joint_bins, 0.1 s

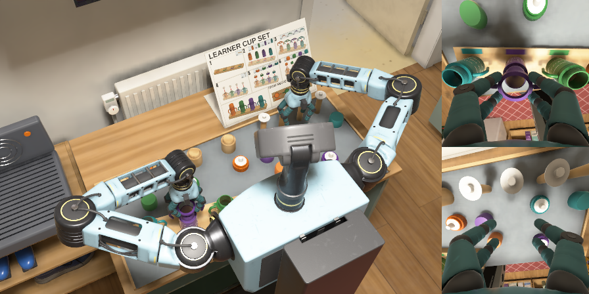R joints 102 64 -110 102 -86 80 -44, 471 -314 159, 0 1 -100, -16 -99 -1, 59, tips 18 -37 131, 19 38 131, -19 37 131, -19 -37 131. L joints 107 56 -115 138 -92 77 -19, 323 166 156, 0 1 -100, -16 -99 -1, 40, tips 19 27 130, 19 -28 131, -19 -29 131, -19 29 131. Torso joints 624. Base. Camera -357 349 1403, 54 -24 -81, -45 -89 -3

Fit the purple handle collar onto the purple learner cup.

126 127 128 111 131 128 112 134 128 128 128 128 128 128 128 128 128 128 128 128 128 128 128 128 128 128 128 57 128 128 128 128 128 128 128 128 128 128 128 128 128 128 128 128
